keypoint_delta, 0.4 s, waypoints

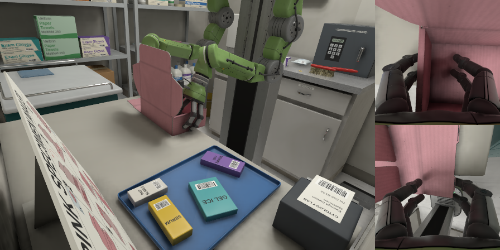R -139 390 1032, 10 91 -40, -58 38 72, 59, tips 19 -37 147, 18 38 147, -18 38 146, -18 -38 147. L -2 372 736, -35 88 -32, -63 3 77, 60, tips 18 38 146, 18 -38 146, -18 -38 147, -18 36 147. Base. Camera 1279, 2 46 89, 100 -5 0

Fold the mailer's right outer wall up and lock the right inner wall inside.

R509481485500501504503498495t500500500i500500500m500500500r500499500 L499513502502504499508499492t500500500i500500500m500500500r500513502 B500500500
